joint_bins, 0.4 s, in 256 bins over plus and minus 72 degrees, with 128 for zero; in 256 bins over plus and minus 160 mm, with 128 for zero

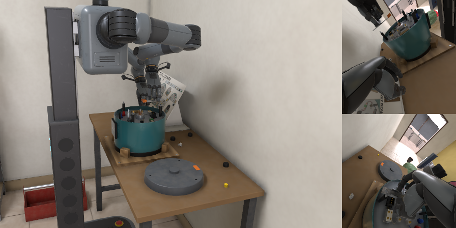R joints 86 8 -93 103 101 -103 -144, 320 69 243, 0 0 -100, -23 -97 0, 5, tips 17 31 107, 25 59 109, 6 45 64, -14 43 56. L joints -1 91 -40 117 116 -36 -81, 334 330 132, 0 0 -100, -17 99 0, 22, tips 17 -28 123, 25 -66 124, 6 -66 124, -13 -41 67. Torso joints 767. Base. Camera -172 -1300 682, 37 87 -33, 93 -37 5

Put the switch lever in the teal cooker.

128 128 128 126 128 128 126 0 128 128 128 128 128 128 128 128 128 128 128 128 130 126 127 126 126 126 129 59 128 128 128 128 128 128 128 128 128 128 128 128 128 67 128 128
